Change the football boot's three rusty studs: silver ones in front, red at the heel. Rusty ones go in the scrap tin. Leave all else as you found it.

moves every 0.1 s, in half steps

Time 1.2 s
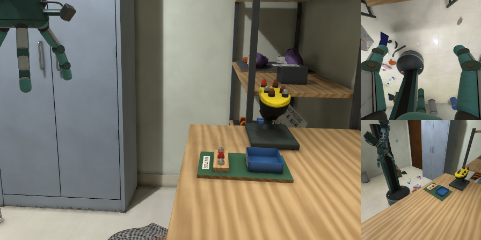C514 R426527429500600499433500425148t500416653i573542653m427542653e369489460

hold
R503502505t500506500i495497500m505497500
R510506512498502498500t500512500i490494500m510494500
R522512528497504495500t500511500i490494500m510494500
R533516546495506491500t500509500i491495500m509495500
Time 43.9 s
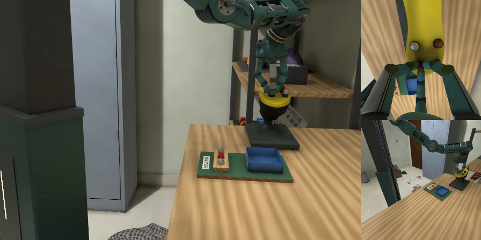C514 R572550541510599507581496442011t500485652i512507653m488507652e521489494

R500500498490418494500
R498498498494450496500i486491491m511492493
hold
hold
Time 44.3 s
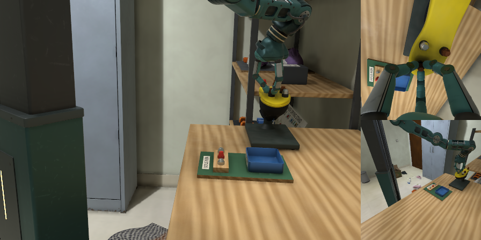C514 R572550541510599507595493470011t500486652i512507653m488507652e526477500

Rt500509496i486491491m511493494
Rt500505498i493495496m505496497
Rt500499500i500500501m499500500
R498498498500504500500i501500500
R500498498500512500500t500498500i501501499m498501500
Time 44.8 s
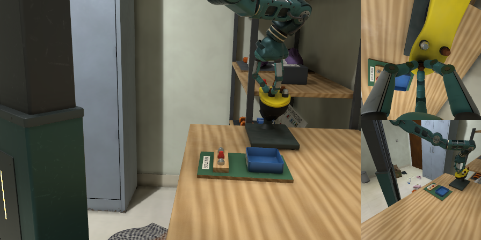C514 R571549541509599507595493468015t500484652i515508654m487508652e526478499

R500500498504542502500t500498500i501501499m498501500
R502498500508574504500t500497500i502501499m497502500
R500500500510598506500t500497500
R500498500512608506500t500499500
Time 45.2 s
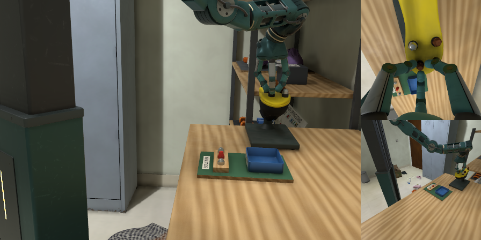C514 R572549541510599506565498424021t500481652i516509653m484509652e520490494

R498500500512614508500
R498500500512616508500
R498502500512616508500
R498502500512616508500i501501500
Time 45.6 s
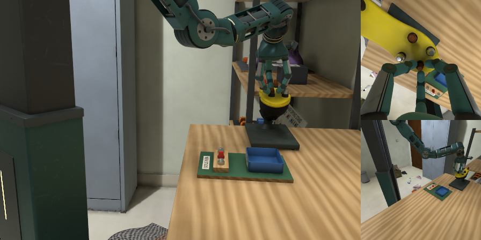C514 R572549541509599507490507401021t500481652i517510653m484509652e509504488

R498500500512614508500t500499500m499500500
R498500500512614506500
R498500502508586504500
R500500504504544502500
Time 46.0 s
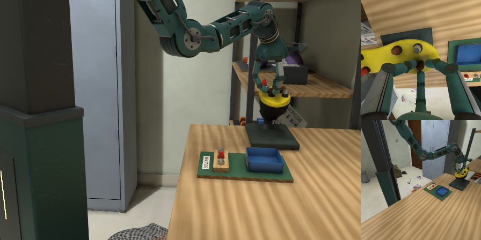C514 R571549541510599507429512430023t500480652i518510653m483510652e500510488

hold
R500502500500502500500
hold
Ri498499499
R500500500500498500500t500504500i494497499m503498500
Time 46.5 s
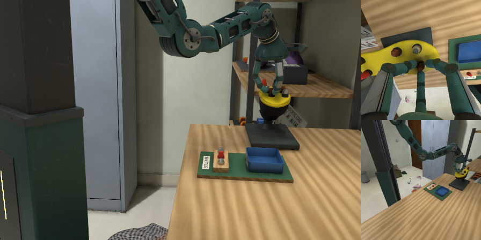C514 R572549541510599507428512432023t500480652i517510653m483510652e500510489

hold
R500502500500496500500t500504500
Rt500504500i496498500m504498500
R498502498496468498500t500499500i500500501
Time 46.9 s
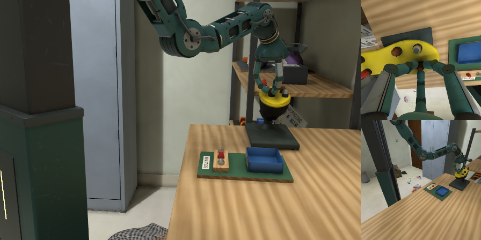C514 R572549541510599507429512430015t500484652i513507652m486508652e500510489

R498502498492426496500t500502498i497498498m503498498
R500502500488396494500t500507496i491495494m507496495
R502500500490386492500t500513494i487492492m511494493
R500500500490384492500
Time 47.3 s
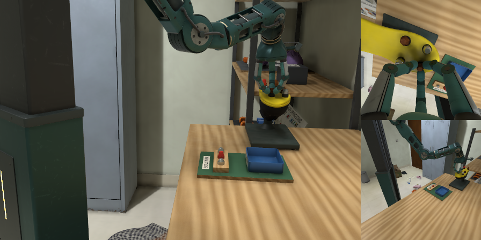C514 R571550541510599506484508402012t500484652i511507652m488507651e506506488

R500498500490384492500
R500498500488384492500
R500498500488384494500i488492493
R498498500488390494500
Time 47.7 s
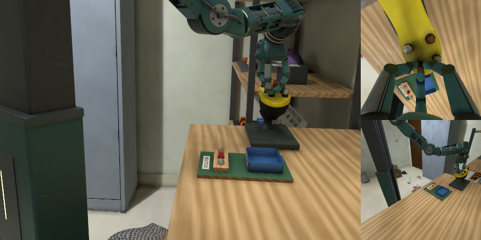C514 R572550541510599507561499421012t500485652i512507652m488507651e518494492

R500498498490398494500
R498498498492412494500t500510496i487491492m509494495
R498498498494448496500
R498498498498480498500t500506497i491493494m505497497
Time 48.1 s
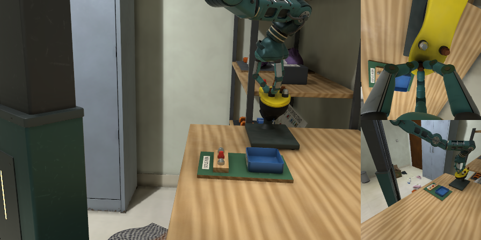C514 R572550541510599507595493468012t500485652i512507652m488507651e526478499

Rt500507497i489492493m507496497
Rt500508496i488491492m508495496
Rt500506497i491493494m506496497
R498500498500504500500t500502499i497498498m502499499
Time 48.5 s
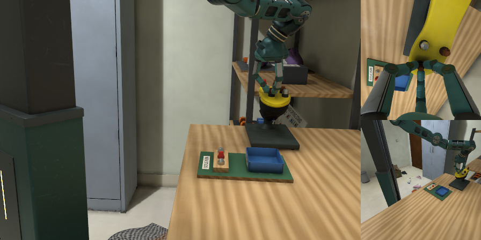C514 R572550541510599507595493470012t500485651i513507652m488507651e526478499

Rt500499500i501500500m499500500
R498498498500506500500t500498500i501501500m498501500
R500498500500514500500t500498500i501501500m498501500
R502498500504546504500t500498500i501501500m497501500
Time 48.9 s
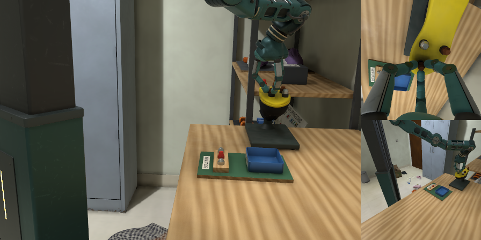C514 R571549541510599507594493466016t500483652i515509653m487508651e526479499

R502500500508580506500i501500499m499501500
R500500498510602506500i502501499m498501500
R498500500512610506500t500499500
R498500500512614508500i502501500
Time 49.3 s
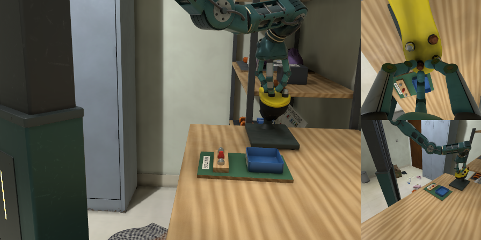C514 R572549541510599506554500416020t500481652i516509652m485509651e517495492

R498500500512616508500
R498500500512616508500
R498500500512616506500m499500501
R498500502512614506500t500499501
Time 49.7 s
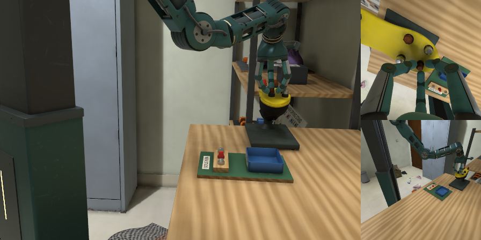C514 R572549541509599506475509403022t500481652i517510652m484509651e506507488

R498502502512612506500
R500502502508578504500
R500500502504536502500m499500500
hold
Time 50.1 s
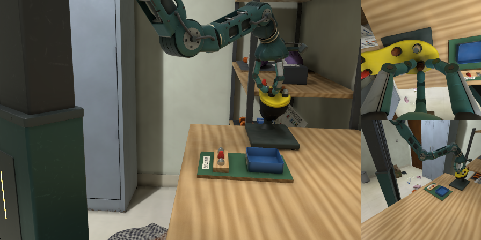C514 R571549541510599507428512432023t500480653i517510652m483510652e500510489

hold
R500500500500498500500t500502500i499499500m501499500
R500500500500496500500t500506500i496498500m504498500
R500502500
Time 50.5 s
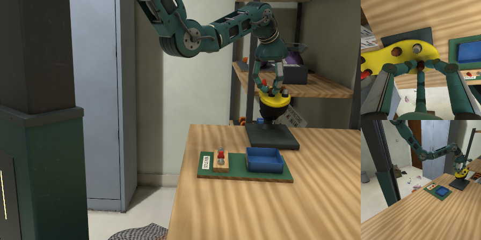C514 R571549541510599507429512431020t500482653i516509652m484509652e500510489

R500502500498490500500t500506500i496498500m504498500
R500502498494452498500t500500499i496498500m504498500
R500502498490412494500i496498500m501500500
R500502498488388492500t500505498i498499499m502499499
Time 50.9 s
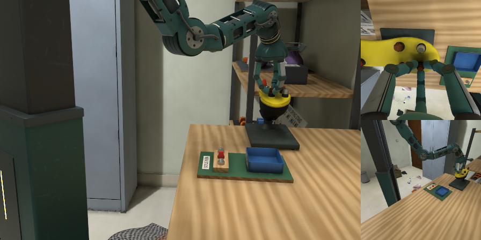C514 R571550541510599506454510412015t500483653i513507653m487508653e503508488

R500500500490384492500t500510497i495497497m507496496
R500500500490384494500t500514495i490494493m512493493
R500500498488384494500t500514494i487492492m514492492
R500498498488384492500
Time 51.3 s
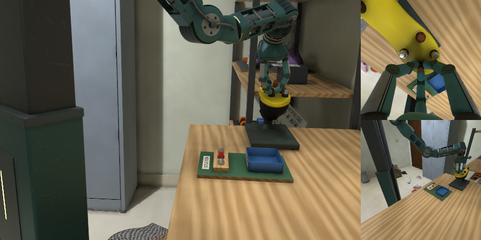C514 R572550541510599506533503406012t500486653i512507652m488507652e513500490

R500498498488386494500m512492493
R500498498490394494500
R500498498490402494500
R500498498492426496500
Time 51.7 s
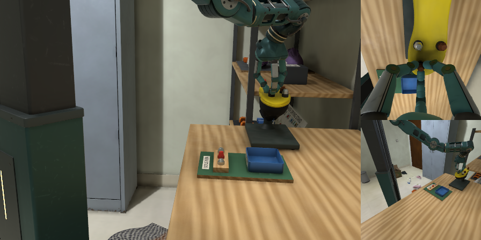C514 R572550541510599507588494454011t500486653i512507652m488507652e524483497

R500498498496460498500
hold
hold
hold
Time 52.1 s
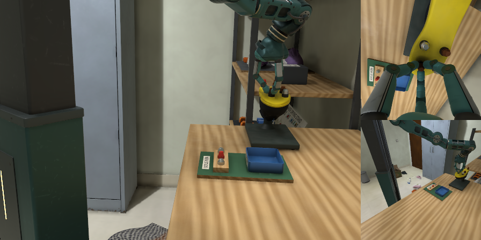C514 R571549541509599507595493470011t500486653i513507652m488507652e527477500

Rt500506497i493496496m506496497
R500498498500504500500t500499500i499500500m500500501
R500498498500506500500i501500500m499501500
R500498498500512500500t500499500i501501500m499501500
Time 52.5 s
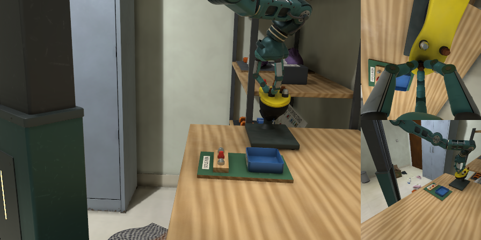C514 R571549541509599507594493468015t500484653i514508653m487508653e526477499

R500500498504542502500t500498499i502501499m498501499
R502500500508576504500t500498499i502501499m497502499
R500500500510600506500t500496500i503502500
R498498500512610506500i502501500m498501500
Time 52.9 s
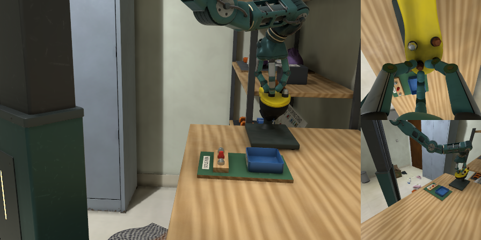C514 R572549541510599506564498423021t500481653i517510652m484509651e520490494

R498500498512614508500t500498500
R498500500512614508500
R500500502512616508500
R498502502512616508500m499501501
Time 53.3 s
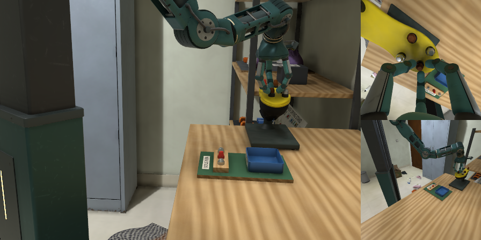C514 R572549541510599507488508401023t500479653i517510652m484509652e509504488

R498500500512616508500
R498500500512614506500
R500500502510582504500
R500500504504540502500t500501500
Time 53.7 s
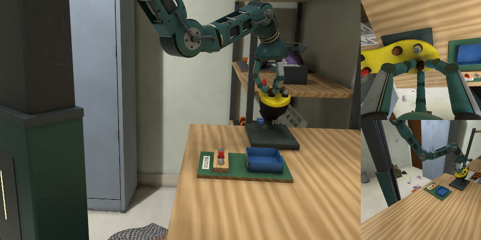C514 R572549541510599508429512431023t500479653i517510652m483510653e500510488

hold
hold
R498502498500498500500t500501500i499500500m501499500
R498502498500496500500t500505500i496498500m504497500
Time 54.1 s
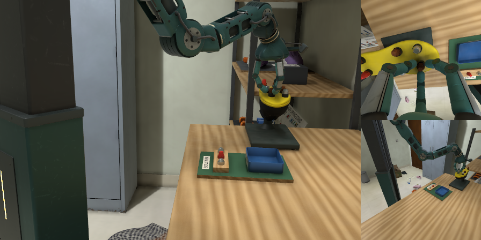C514 R572549541510599507428512431022t500481653i517510652m483510653e500510489

R498502500500496500500t500505500
R500502500498488498500t500505500i496498500m505497500
R500502500494452496500t500500499i496498500m505497500
R500502498490412494500i496498500m501500499
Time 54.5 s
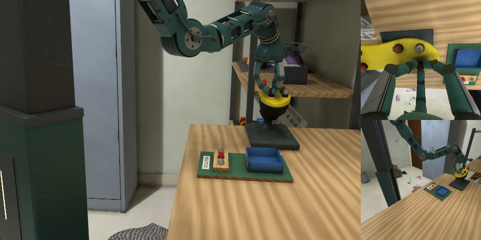C514 R571549541510599506446511417015t500483653i513508653m487508654e501509488

R500500498488390494500t500502499i499500500m502499499
R502500500490384494500t500508498i495497497m506496497
R502500500490384494500t500512496i491494494m512493494
R500498500490384492500t500514494i487492492m515491492
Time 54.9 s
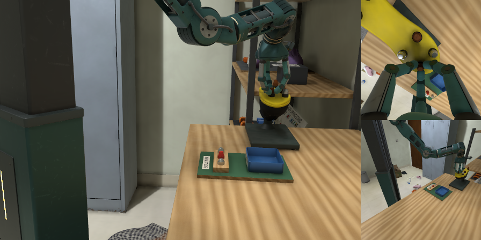C514 R572550541510599507523504403012t500484653i512507652m488507653e511502489

R500498500488384492500i487492492
R500498500488386492500i487492492m513492492
R500498500490394494500
R500498500490402494500m513492492
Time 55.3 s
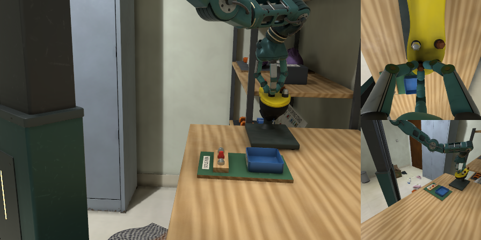C514 R572550541510599507584495447012t500485653i512507652m488507652e522488495

R500498498492426496500t500510495i489493493m511493493
R498498498496462498500t500508496i491494494m509494495
R498498498498488498500i490494494
Rt500508497i490493494
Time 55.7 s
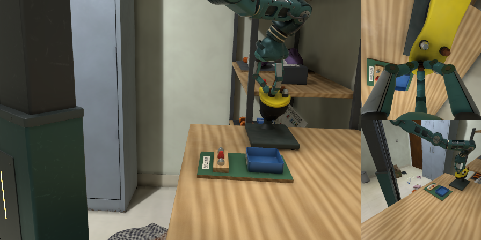C514 R572549541510599507595492470012t500485652i513507652m488507652e526477500

Ri489493494
hold
R500498500500502500500t500504498i494496497m505497498
Rt500500499i499500500m501500500
R500498498502504500500t500499500i501500500m499500500
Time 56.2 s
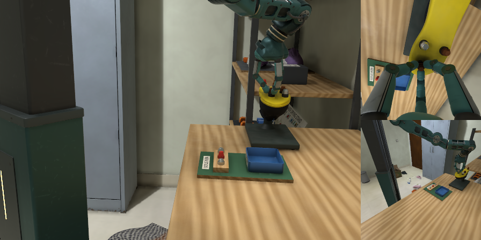C514 R572549541510599506595493469013t500485653i513508653m488507653e526477500

Rt500498500i501501500m499501500
R500500500502524502500t500498500i502501499m498501499
R500498500506560504500t500497499i502501499m497502499
R500500500508590506500t500497500i503502500
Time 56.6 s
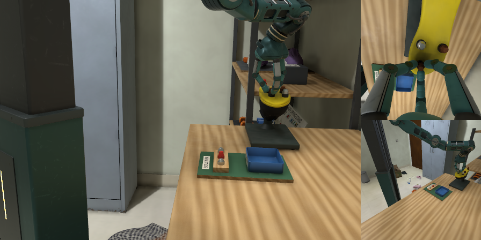C514 R572549541510599507587494451018t500482652i515509652m486508652e524484497

R498500498512606508500t500498500i502501500m496502500
R498500500512614508500
R498502498512616508500
R498500500512614506500
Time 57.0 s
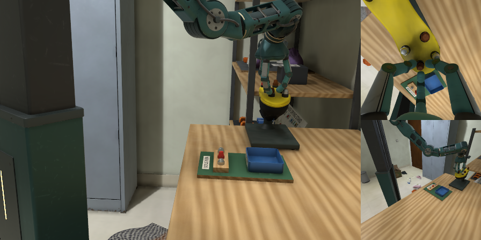C514 R572549541510599506528503404023t500480652i517510653m483510652e513500490

R498500502512616506500
R498500502512616508500
R498500502512616508500
R498500502512600506500
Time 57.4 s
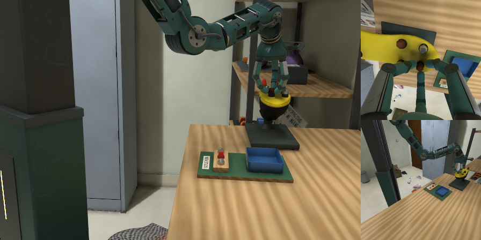C514 R572549541509599506449510414023t500480652i517510653m482510652e502508488

R500500502508560502500
R500500500502522500500
R500500500
hold
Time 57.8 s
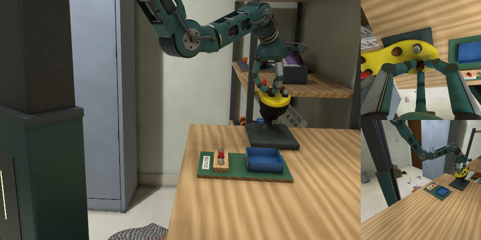C514 R571549541510599507428512431023t500480652i517510653m482510652e500510489

Rt500504500i497498500m503498500
Rt500505500i496497500m504498500
R500502500500498502500t500505500m504498500
Rt500505500i495497500m504498500
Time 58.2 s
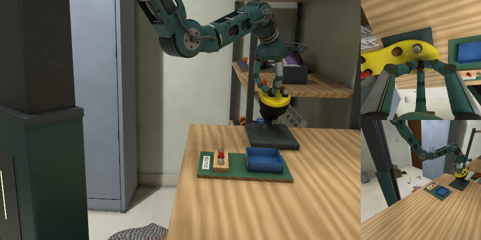C514 R572549541510599507429512431016t500484653i514508653m485508652e500510489

R500502500498484500500t500499500i495497500m504497500
R498502498494444496500t500499500i498499500m500500499
R498502498490406494500t500505498i495497497m505497497
R500502500488386492500t500511496i491495494m509495495
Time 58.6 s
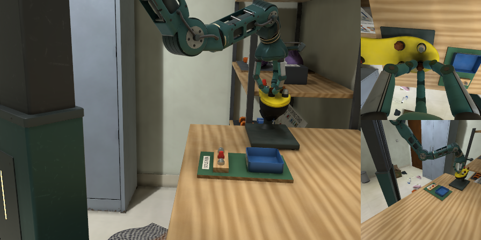C514 R571549541510599506457510410015t500482653i512507653m487508652e503508488

R502500502488384492500t500515493i487492492m513492493
R500500500490384492500
R500500498490384494500i487492492m511493494
R500500500488384494500t500512494i487492492m511493494
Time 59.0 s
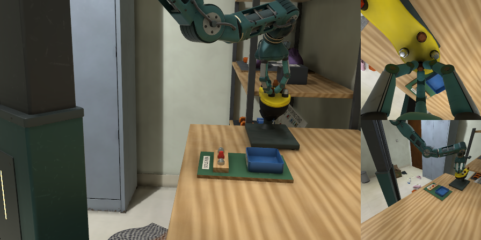C514 R572549541510599507537503407012t500485652i512507653m488507652e514499490

R500498500488388492500i487492492m511493494
R500498498490396492500
R500500498490406494500
R498498498492432496500i487491492m511493494
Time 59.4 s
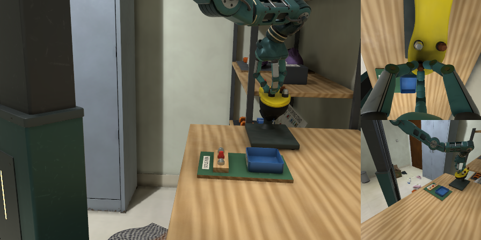C514 R572549541510599507589494456011t500486652i512507653m488507652e524483497

R498498498496466498500i487491492m511493494
Ri486490491m511493494
Ri486490491m511493494
R500500498500500500500t500510495i487491491m510493494
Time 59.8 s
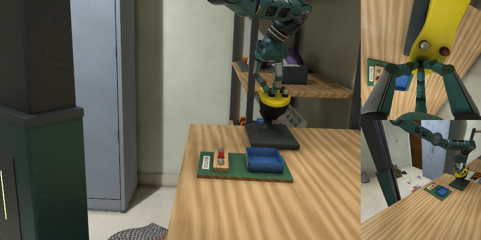C514 R572549541510599507595493470011t500486652i512507653m488507652e526478500

Rt500505498i493495496m505497497
R500498498500502500500t500499500i500500501m499500500
R500498498500504500500i501500500
R500498498500506500500t500498500i501501500m499501500
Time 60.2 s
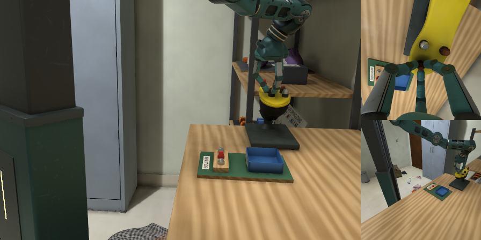C514 R572549541510599507595493469015t500484652i514508654m487507652e527477500

R500500500502528502500t500498500i501501499m498501500
R500500500506564504500t500497500i502501499m497502500
R500500500510594506500
R498500498512608506500i503502500
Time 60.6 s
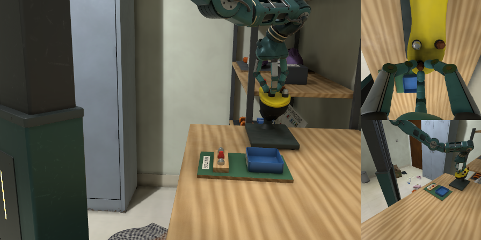C514 R572549541510599506576497435020t500481652i516509653m485509652e521489495

R498500500512614506500m498501500
R498500500512614508500
R498500500512616508500
R498500502512616508500
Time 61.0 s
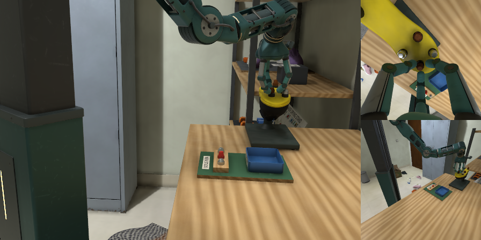C514 R572549541509599506506506400023t500481653i518510653m483510652e510503489

R498500502512616506500
R500500502512614506500t500499500
R498500502510598506500
R500500502506556504500
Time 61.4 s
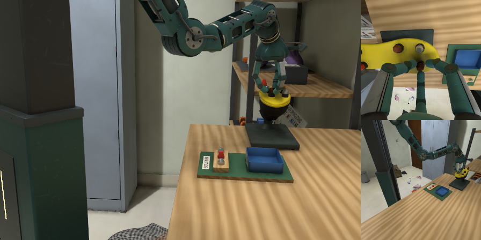C514 R572549541510599507434511425024t500480653i518510653m483510652e501509489

R500500500502520500500
hold
R500500500500500500500
hold
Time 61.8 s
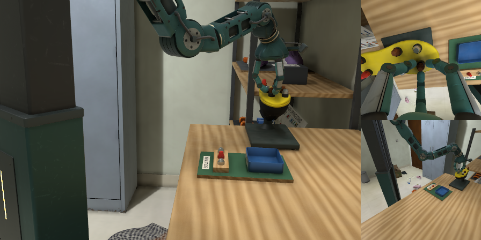C514 R572549541510599507428512432024t500480653i518510653m483510652e500510489

Rt500505500i495497499m503498500
R498502500500498500500
Rt500505500i495497500
R500502500498496500500t500505500i496498500m504498500
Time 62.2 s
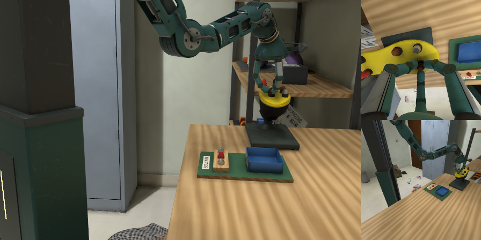C514 R572549541510599507429512431016t500484653i514508652m485508652e500510489

R500502500496480500500t500500499i496498500
R498502498494440498500t500502499i498499499m501500500
R500502498490404494500t500506497i493496496m505497497
R500500500490386492500t500511495i489493493m510494494
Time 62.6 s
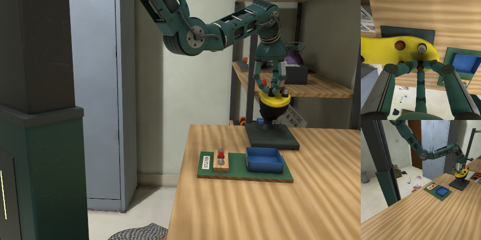C514 R571549541510599506459510409014t500483653i512507653m487508652e503508488

R500500500490384492500t500514494i487492492m513493492
R500500500490384494500t500513494m512493493
R500498500488384494500m511493494
R500498498488384492500t500511495i487492492
